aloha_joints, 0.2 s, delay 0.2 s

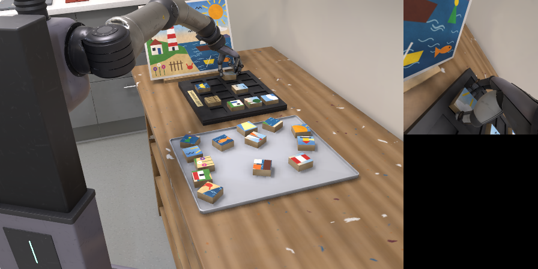R joints 98 3 -13 36 -22 -48 67, 660 -301 38, -11 3 -99, 51 -86 -9, 39, tips 12 12 105, 20 64 105, 5 64 105, -8 36 47. Torso joints 748. Base. Camera -721 -599 610, 83 25 -51, 26 -96 -5
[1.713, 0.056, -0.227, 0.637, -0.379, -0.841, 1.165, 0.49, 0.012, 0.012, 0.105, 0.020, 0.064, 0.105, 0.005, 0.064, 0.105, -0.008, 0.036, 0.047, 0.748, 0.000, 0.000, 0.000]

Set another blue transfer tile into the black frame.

[1.796, -0.011, -0.307, 0.884, -0.414, -0.604, 1.321, 0.30, 0.014, 0.029, 0.102, 0.020, 0.058, 0.104, 0.005, 0.059, 0.103, -0.008, 0.036, 0.046, 0.748, 0.000, 0.000, 0.000]
